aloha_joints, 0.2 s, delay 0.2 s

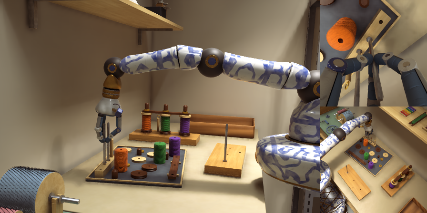R joints -7 72 7 29 -6 71 -6, 743 102 908, 14 3 -99, 95 27 14, 3, tips 0 -9 146, 8 5 146, -8 5 146. Torso joints 552. Base. Camera 258 1121 1189, 27 -95 -14, -96 -27 2
[-0.117, 1.254, 0.116, 0.510, -0.108, 1.240, -0.100, 0.02, 0.000, -0.009, 0.146, 0.008, 0.005, 0.146, -0.008, 0.005, 0.146, 0.552, 0.000, 0.000, 0.000]

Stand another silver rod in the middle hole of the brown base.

[-0.108, 1.102, 0.115, 0.622, -0.106, 1.258, -0.098, 0.00, 0.000, 0.002, 0.140, -0.007, -0.004, 0.136, 0.007, -0.003, 0.136, 0.552, 0.000, 0.000, 0.000]
